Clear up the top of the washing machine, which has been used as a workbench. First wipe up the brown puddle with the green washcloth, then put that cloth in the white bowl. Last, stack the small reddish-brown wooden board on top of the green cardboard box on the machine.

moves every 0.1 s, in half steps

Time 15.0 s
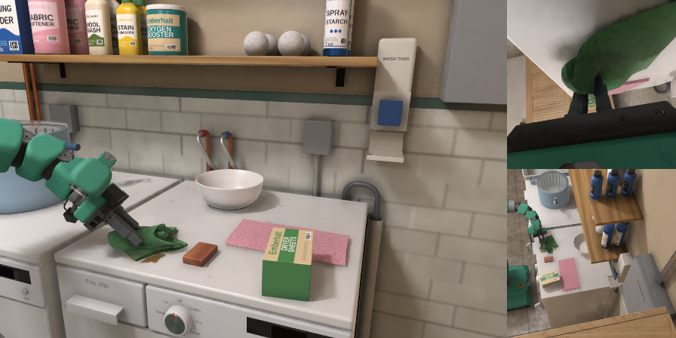C515 R442586425572569493510499600012e360530380

hold
hold
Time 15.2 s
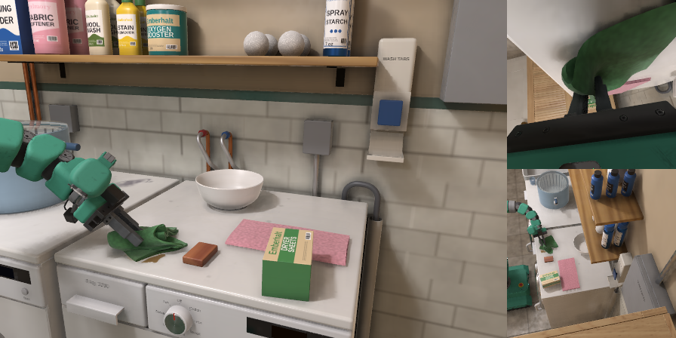C515 R442586425572569493510499599012e361530380

hold
R504506487
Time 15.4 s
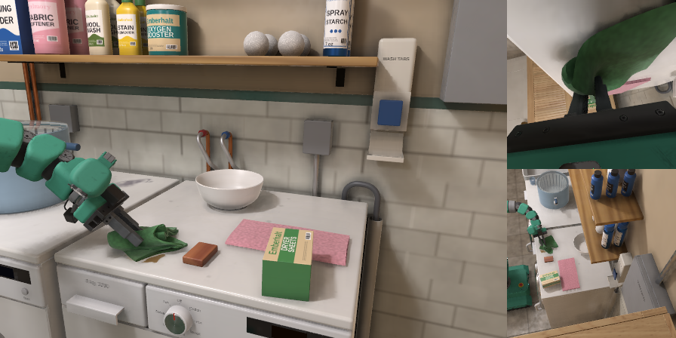C515 R442586424572569493510499599012e361530380

R504506466
R511504453
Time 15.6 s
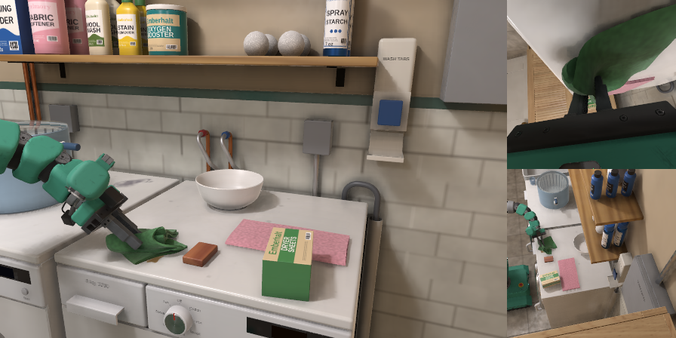C515 R443586420572569494510499600012e360530378

R523502454
R537502469
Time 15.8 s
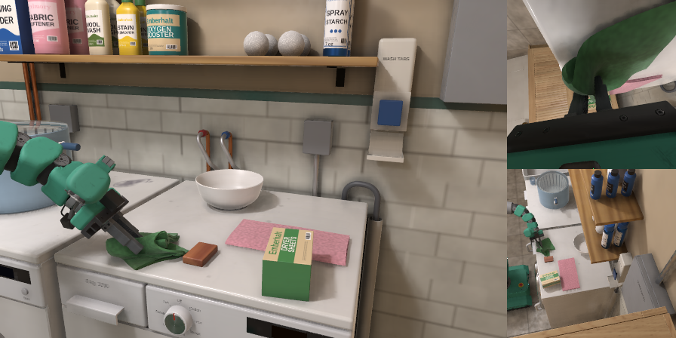C515 R445586416572569493510499600012e360529375

R542502493
R536502520
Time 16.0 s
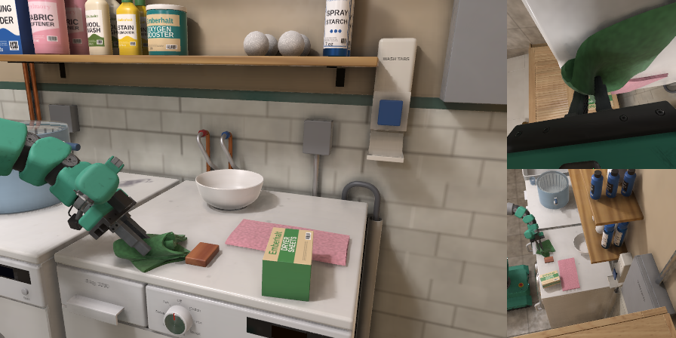C515 R450586416572569492511500599012e363528376

R523500543
R507500558
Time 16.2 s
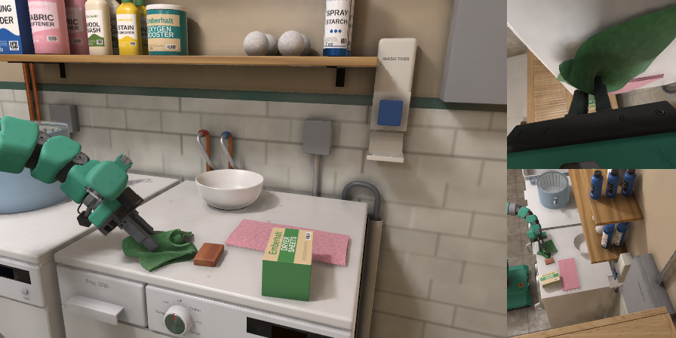C515 R451586421572569491511501599012e366528380

R493500558
R478500548
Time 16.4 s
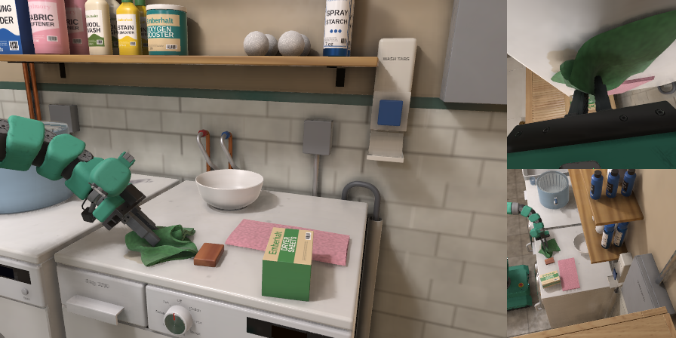C515 R450586427572569491511501599012e367529384

R467500527
R463500499
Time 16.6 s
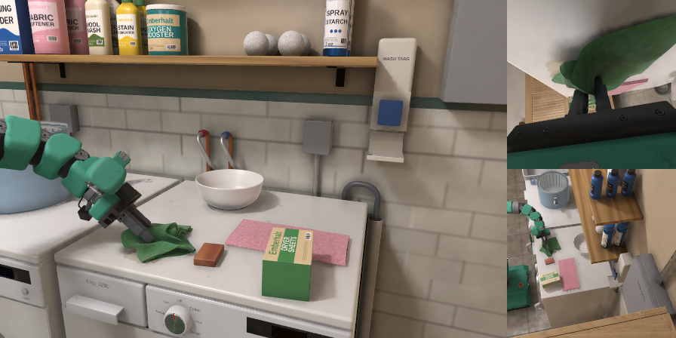C515 R446587429572569492510500599012e366530385

R468502473
R480500457
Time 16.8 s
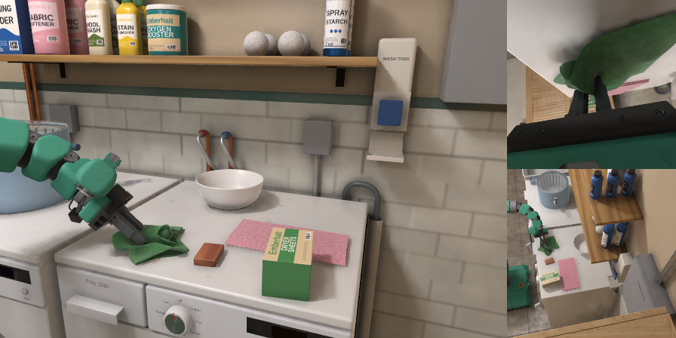C515 R443587425572569493510500600012e362531382

R492500449
R505500453
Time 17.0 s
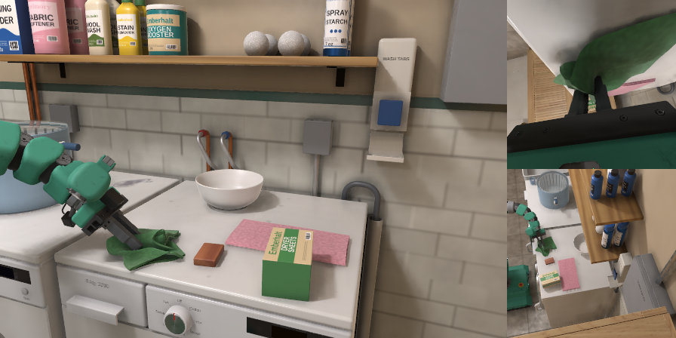C515 R443587420572569493510499600012e360530378

R522500455
R534500472
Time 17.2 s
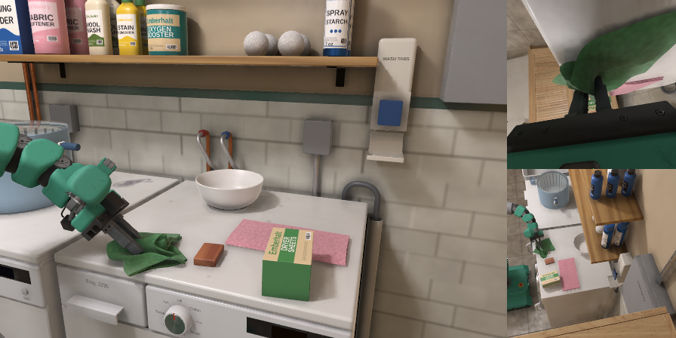C515 R445587416572570493510500600012e360529375

R541500494
R539500520
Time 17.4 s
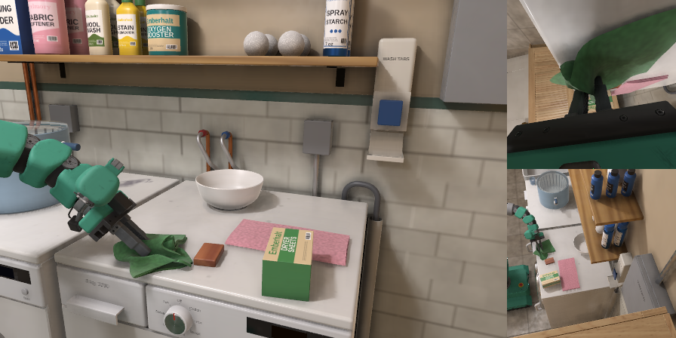C515 R449587415572569492510500599012e362529376

R526500543
R505500556
